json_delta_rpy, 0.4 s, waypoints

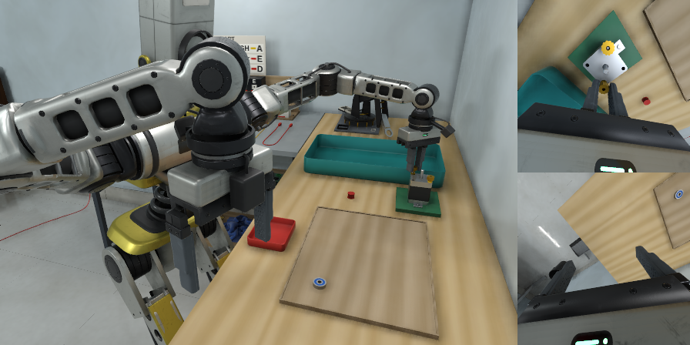R 462 -257 1099, 0 0 -100, 0 100 0, 110. L 402 555 910, 0 0 -100, -51 -86 0, 18. Base. Camera 732 -503 1369, -60 68 -42, 75 66 -3

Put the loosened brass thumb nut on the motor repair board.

{"right": {"position": {"x": 0.1, "y": 0.2, "z": -0.1}}, "left": {"position": {"x": -0.4, "y": -4.2, "z": 26.0}, "rotation": {"roll": 0.0, "pitch": 0.0, "yaw": -23.1}, "grip": 0.00}}
